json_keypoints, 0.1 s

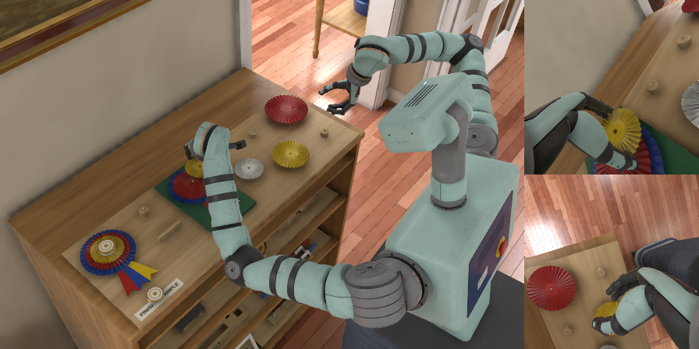R 507 -226 160, 80 30 -53, -49 -19 -85, 38, tips 13 14 104, 18 65 105, 4 65 105. L 679 97 65, 2 -1 -100, -95 33 -2, 72, tips 12 2 104, 18 -83 106, 3 -82 105. Base. Camera -32 780 1073, 41 -55 -73, -80 -60 1
{"right": {"points": [411.9, -261.4, 223.9, 521.7, -220.5, 185.1, 493.0, -231.4, 135.8], "thumb": [12.6, 14.0, 104.5], "index": [17.9, 64.6, 105.4], "middle": [3.6, 64.7, 105.1]}, "left": {"points": [676.3, 97.8, 184.6, 635.6, 112.0, 63.6, 722.2, 82.1, 65.7], "thumb": [12.0, 2.3, 104.3], "index": [17.8, -82.5, 106.3], "middle": [3.2, -81.6, 105.1]}, "base": [0.0, 0.0, 0.000]}

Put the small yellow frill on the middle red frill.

{"right": {"points": [412.0, -261.5, 223.8, 521.8, -220.6, 185.0, 492.9, -231.5, 135.5], "thumb": [12.4, 13.8, 104.5], "index": [17.9, 64.8, 105.4], "middle": [3.6, 64.8, 105.1]}, "left": {"points": [673.5, 124.0, 180.9, 639.1, 134.4, 60.1, 713.0, 112.5, 61.8], "thumb": [12.3, -10.4, 105.4], "index": [17.8, -78.1, 107.6], "middle": [3.6, -78.4, 105.2]}, "base": [-0.1, -0.1, 0.000]}
